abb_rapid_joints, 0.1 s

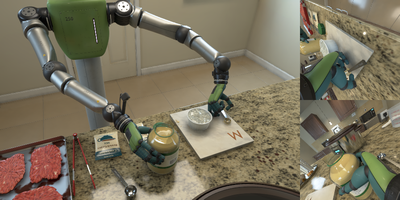R joints 67 -11 -74 30 -8 -10 146, 788 198 99, 34 88 -33, 94 -34 6, 96, tips 16 -15 122, 20 110 122, 2 104 126, -13 104 122, -28 95 107. L joints 51 62 -48 65 91 -56 -117, 639 553 29, 62 38 -68, -8 90 43, 21, tips 17 -23 107, 16 -74 107, 6 -44 74, -9 -40 65, -21 -39 60. Camera 1279 10 693, -76 23 -61, 29 96 0
T_ROB_R: MoveAbsJ [66.9,-10.9,-73.6,30.3,-7.6,-9.8,145.9], vmax, fine, tool0;
T_ROB_R: g_MoveTo 96.0;
T_ROB_R: Set_thumb [15.5,-14.7,121.9];
T_ROB_R: Set_index [19.6,110.3,122.0];
T_ROB_R: Set_middle [1.7,103.7,125.5];
T_ROB_R: Set_ring [-13.0,104.0,121.8];
T_ROB_R: Set_little [-28.3,94.6,106.8];
T_ROB_L: MoveAbsJ [50.5,62.4,-48.0,64.8,91.2,-56.1,-117.2], vmax, fine, tool0;
T_ROB_L: g_MoveTo 20.5;
T_ROB_L: Set_thumb [17.0,-23.4,106.6];
T_ROB_L: Set_index [16.4,-74.2,107.1];
T_ROB_L: Set_middle [6.0,-43.6,74.2];
T_ROB_L: Set_ring [-9.5,-39.8,65.4];
T_ROB_L: Set_little [-21.3,-38.8,59.6];

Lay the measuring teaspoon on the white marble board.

T_ROB_R: MoveAbsJ [67.1,-10.8,-74.0,30.7,-7.1,-10.1,145.8], vmax, fine, tool0;
T_ROB_R: g_MoveTo 91.8;
T_ROB_R: Set_thumb [15.5,22.6,125.4];
T_ROB_R: Set_index [20.3,82.0,128.7];
T_ROB_R: Set_middle [4.2,77.4,124.2];
T_ROB_R: Set_ring [-12.3,99.5,122.7];
T_ROB_R: Set_little [-28.0,91.2,108.0];
T_ROB_L: MoveAbsJ [50.4,62.4,-48.5,65.2,90.4,-55.7,-116.7], vmax, fine, tool0;
T_ROB_L: g_MoveTo 22.1;
T_ROB_L: Set_thumb [16.9,-23.9,106.6];
T_ROB_L: Set_index [15.4,-76.7,109.5];
T_ROB_L: Set_middle [6.2,-44.0,73.8];
T_ROB_L: Set_ring [-9.5,-40.4,65.8];
T_ROB_L: Set_little [-21.2,-38.8,59.7];
